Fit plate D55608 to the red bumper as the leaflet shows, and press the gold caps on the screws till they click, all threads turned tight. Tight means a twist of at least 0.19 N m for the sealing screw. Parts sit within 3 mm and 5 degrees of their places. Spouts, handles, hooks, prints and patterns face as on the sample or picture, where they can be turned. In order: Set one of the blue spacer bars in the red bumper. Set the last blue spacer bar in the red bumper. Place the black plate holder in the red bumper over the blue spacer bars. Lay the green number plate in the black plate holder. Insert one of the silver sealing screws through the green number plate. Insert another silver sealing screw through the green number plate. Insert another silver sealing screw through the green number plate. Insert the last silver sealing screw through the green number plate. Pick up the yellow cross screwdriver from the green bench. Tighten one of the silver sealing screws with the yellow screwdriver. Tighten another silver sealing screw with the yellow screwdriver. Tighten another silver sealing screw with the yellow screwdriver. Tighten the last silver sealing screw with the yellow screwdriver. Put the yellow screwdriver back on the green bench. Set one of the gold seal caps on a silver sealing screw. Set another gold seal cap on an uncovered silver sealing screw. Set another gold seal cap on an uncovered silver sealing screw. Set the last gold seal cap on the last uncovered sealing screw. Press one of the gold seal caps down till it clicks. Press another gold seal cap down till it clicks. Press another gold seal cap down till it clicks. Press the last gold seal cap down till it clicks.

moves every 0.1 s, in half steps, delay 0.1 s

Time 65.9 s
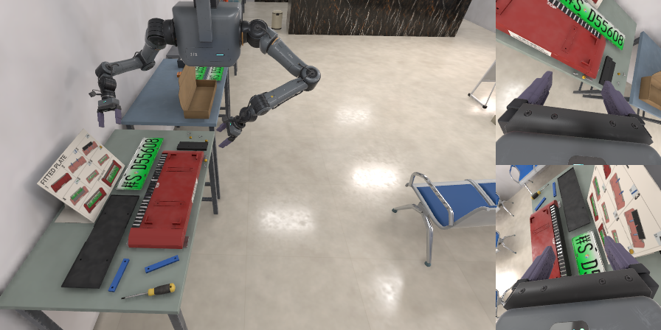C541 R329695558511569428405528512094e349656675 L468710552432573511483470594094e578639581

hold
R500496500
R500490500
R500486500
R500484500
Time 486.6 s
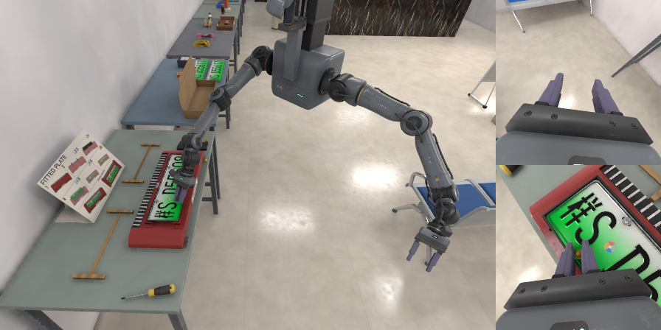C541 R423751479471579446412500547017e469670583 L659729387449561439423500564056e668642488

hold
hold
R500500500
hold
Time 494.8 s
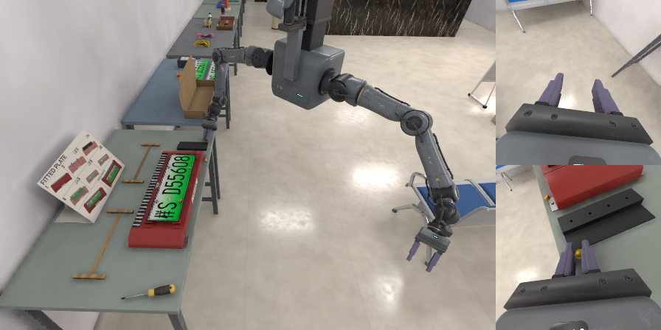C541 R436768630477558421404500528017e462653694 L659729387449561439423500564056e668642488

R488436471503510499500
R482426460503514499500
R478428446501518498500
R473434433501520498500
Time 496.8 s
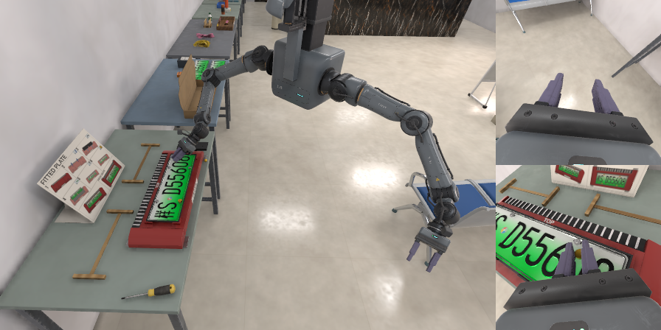C541 R403745549431558456446499584017e450674654 L659729387450561439423500564056e668642488

R494506495500502500500
R498502499
hold
hold
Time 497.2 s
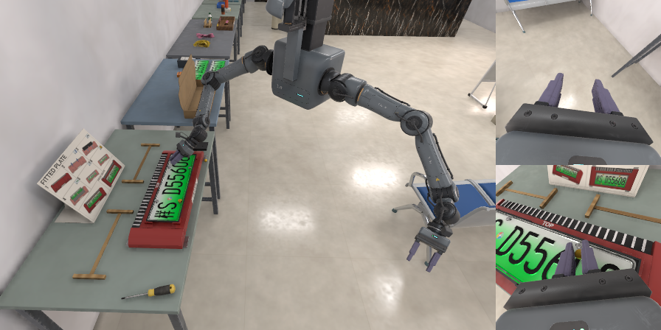C541 R401747547430558458448499586017e450675651 L659729387450561439423500564056e668642488

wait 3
R496500498
R491502496
R487502491498500499500
R480504490
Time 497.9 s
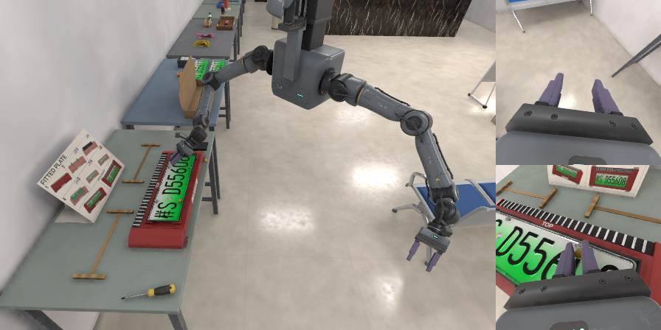C541 R400747547430558458448499585017e450676650 L659729387449561439423500564056e668642488

R480506490
R485508490
R490506493
R495504497500502500500
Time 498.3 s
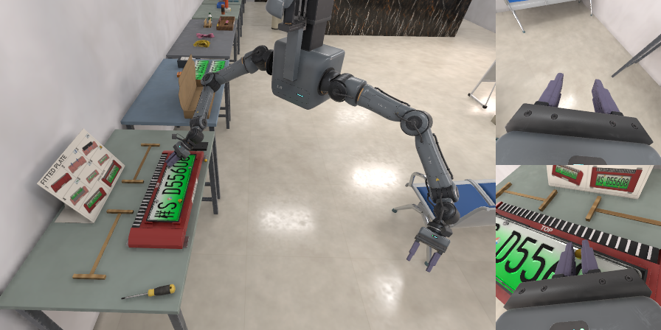C541 R396748544430558457448500585017e450677647 L659729387449561439423500564056e668642488

R498502499
hold
hold
R500504500
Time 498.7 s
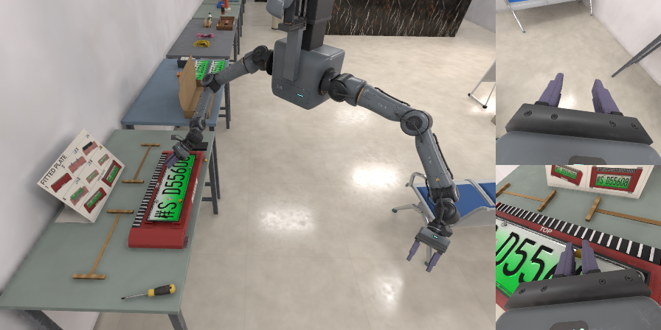C541 R395749544430558458449500586017e450677646 L659729387449561439423500564056e668642488

R500506500
R500506500
R502506501
R502504501
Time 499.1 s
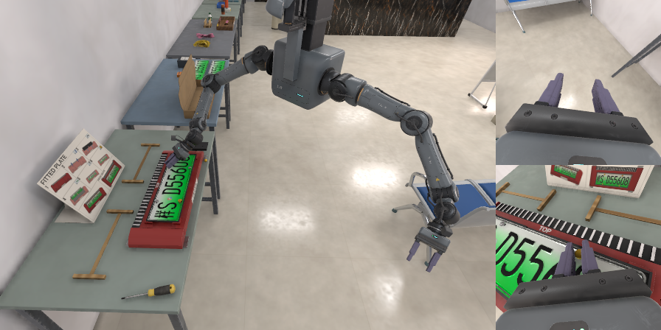C541 R395750544430557458449500586017e450677646 L659729387449561439423500564056e668642488

hold
hold
hold
R502500501500500500510
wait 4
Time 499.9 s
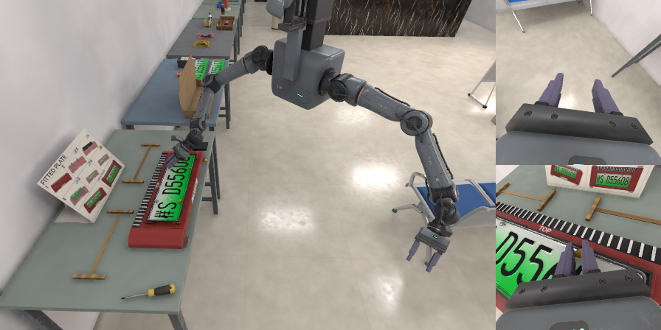C541 R395750544430557458449500586022e450677646 L659729387449561439423500564056e668642488

hold
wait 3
R500494500
R502486501500500500503
R504476504
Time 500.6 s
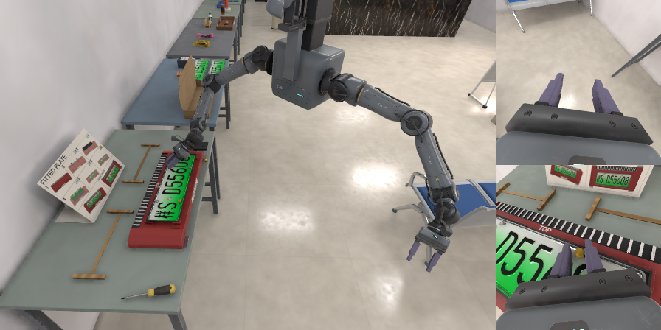C541 R395749544430557458449500586027e450677646 L659729387449561439423500564056e668642488

R512466508
R523458516502504501500
R535458524503510504500
R551464537504514504500
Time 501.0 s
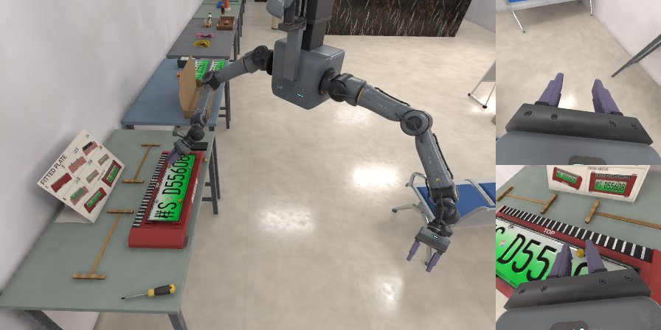C541 R398742546429557459450500587030e449674650 L659729387449561439423500564056e668642488

R567472545504518506500
R577480552504520509500
R580488554504520509500
R576496549504520506500
